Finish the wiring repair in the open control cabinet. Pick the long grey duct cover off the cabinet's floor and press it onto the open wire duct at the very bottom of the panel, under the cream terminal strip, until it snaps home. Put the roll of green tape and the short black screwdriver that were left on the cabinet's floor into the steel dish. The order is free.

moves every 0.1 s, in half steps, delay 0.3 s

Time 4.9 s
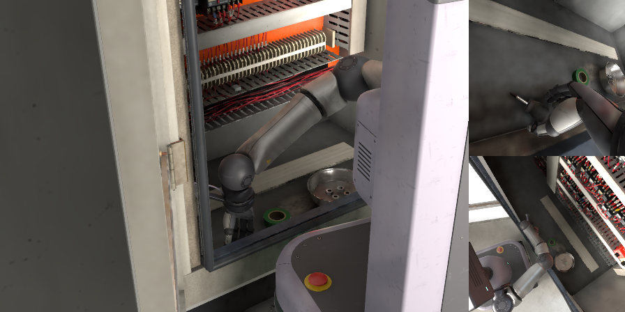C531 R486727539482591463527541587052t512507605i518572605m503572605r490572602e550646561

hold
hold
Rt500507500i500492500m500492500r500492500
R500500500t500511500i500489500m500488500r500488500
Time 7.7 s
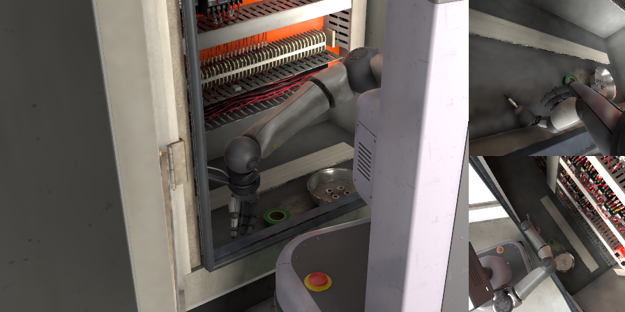C531 R490717544483592465524538589025t512520604i518558605m503558605r489559602e554641566

R595502568516480497500
R589502562516482497500e581476528
R575502552512484499500
R556500539510488500500
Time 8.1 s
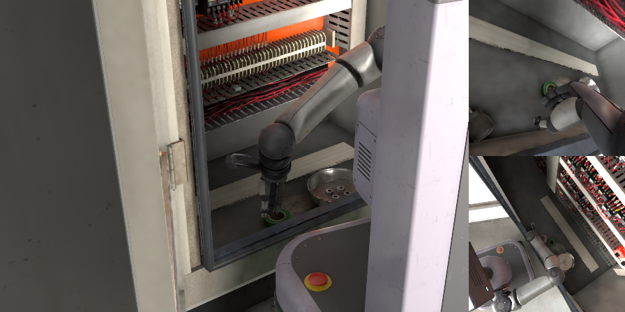C531 R506716556486595473514529595026t512520604i518559605m503558605r489559602e568633574

R535500524
hold
R506500504
hold
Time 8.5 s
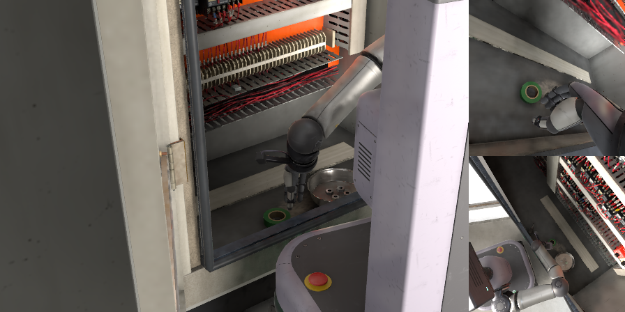C531 R518716565489597479505522597026t512520604i518559605m503558605r489559602e580630578

hold
hold
R486500491500504498500t500492500i500508500m500509500r500508500
R469502477496508496500t500489500i500511500m500512500r500511500
R444506459492516494500
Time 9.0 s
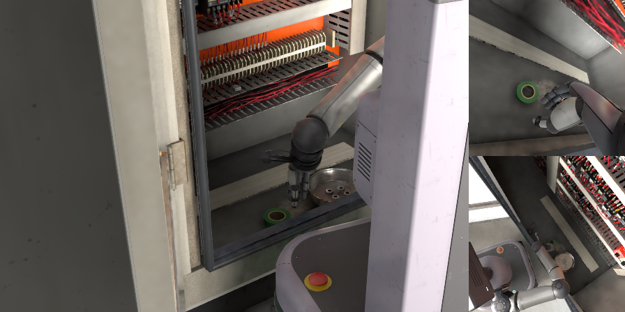C531 R520716566489597479505521598026t512520604i518559605m503558605r489559602e582629578

R425508444488524493500i500505500
R409510430486528493500
R402510423486530493500
R402512423486530493500
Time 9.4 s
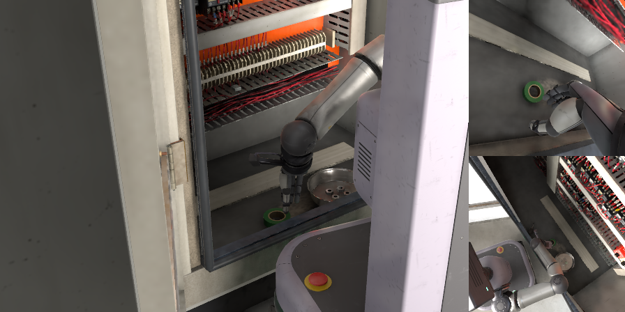C531 R514717562490597477511524596046t512510605i518569605m503570605r489569602e577630577

R408514426488528493500
R425518436490522494500
R441522445492514496500e446542451
R458524458e468546463
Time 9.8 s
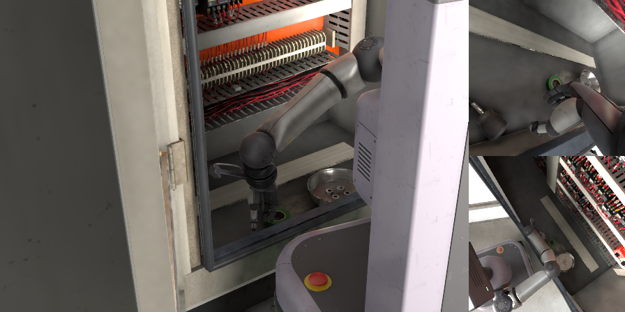C531 R497719549490595470529531590048t512509604i518570605m503570605r489570602e559637569

R470524469e479546471
R483516481e489534483
hold
hold
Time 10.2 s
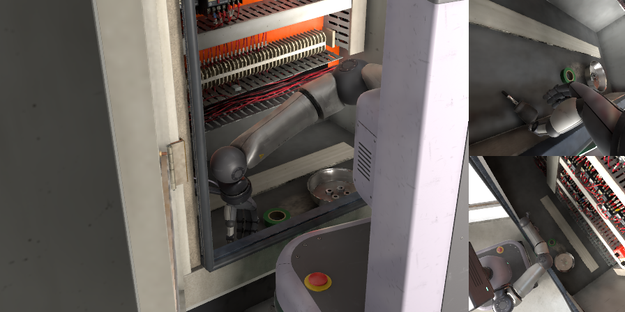C531 R487722540490594467537534586048t512509604i518570605m503570605r489570602e549645560

hold
R496508498500502502500
R494518496498502502500
R492526496
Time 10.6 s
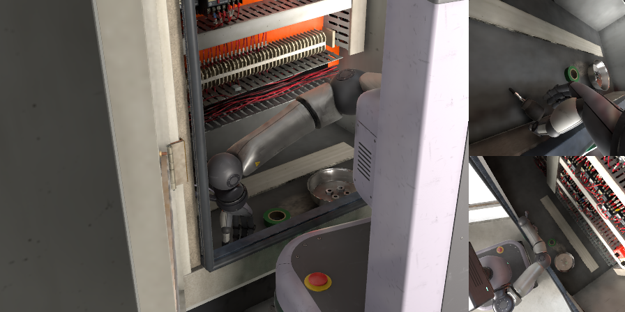C531 R486724538490594467537534586048t512509604i518570605m503570605r489570602e547649558

R494528496498502500500e502528490
R496528498e502532490
R498526498e506532492
R500524500
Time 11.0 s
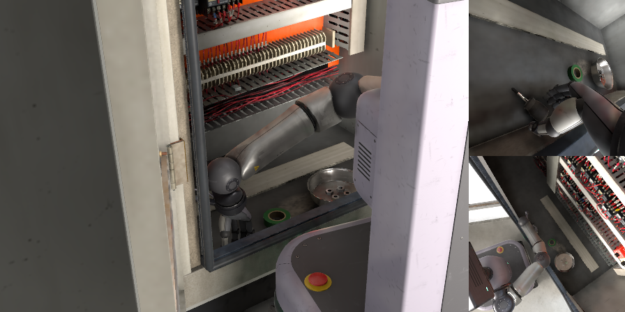C531 R485727537489593466538535586048t512509604i518570605m503570605r489570602e547651557

R500522500
R500516500
hold
hold
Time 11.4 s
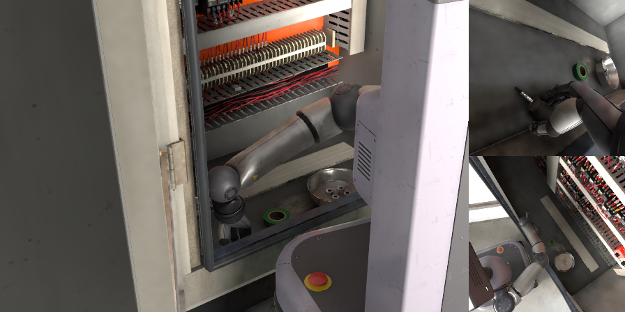C531 R484732537489593466539536585048t512509604i518570605m503570605r489570602e547656556

hold
Rt501510500i500492500m500492500r500492500
Rt501512500i500488500m500488500r500488500
Rt500502500i500498500m500497500r500494500
Rt500508498i500496499m500498499r500495500
Rt501518495i500492498m500496498r500497499
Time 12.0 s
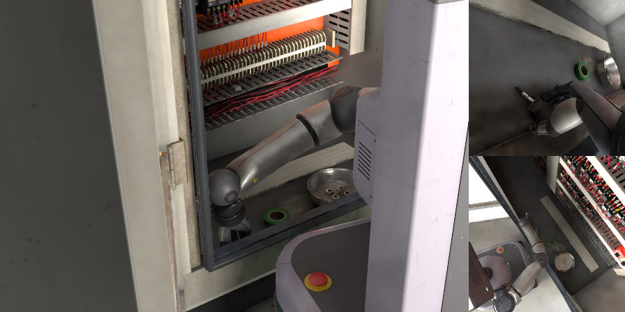C531 R484733537489594466538535585044t512511605i517568605m503568605r489568602e547657555

Rt502528491i500485497m500492498r501495499
Ri500486497r501494498
Ri499485496m501492498
R500500500t501525491
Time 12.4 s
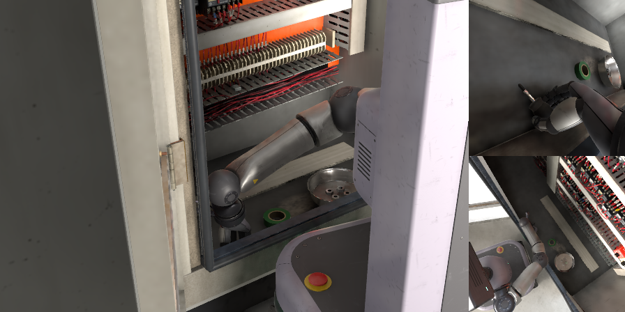C531 R484733537489593466538536585029t513520604i518560605m503562605r489561603e547657555

Rr500496499
hold
hold
hold
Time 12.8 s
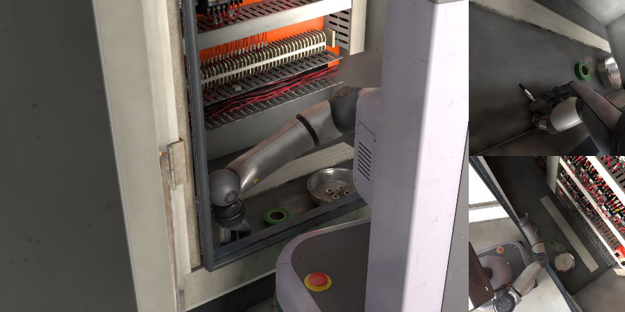C531 R484733537489593466538536585027t514521604i517559605m503561605r489560602e547657555

hold
R500494500
R498482502
R498468506
R498456510
